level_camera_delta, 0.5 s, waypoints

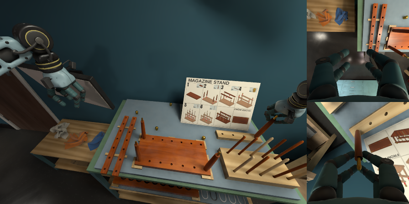R 601 433 375, 19 95 25, -79 0 61, 12, tips 19 -12 130, 19 16 131, -19 5 128, -19 -5 128. L -318 291 339, 0 100 0, 99 0 -13, 39, tips 19 27 131, 19 -27 131, -19 -27 131, -19 27 131. Base. Head 7 41. Camera 1418, 0 66 75, 100 0 0

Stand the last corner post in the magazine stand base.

R432440492500484500488t500516493i500477489m500485492r500515492 L500500500500500500501t500501500i500500500m500500500r500500500 B500500500
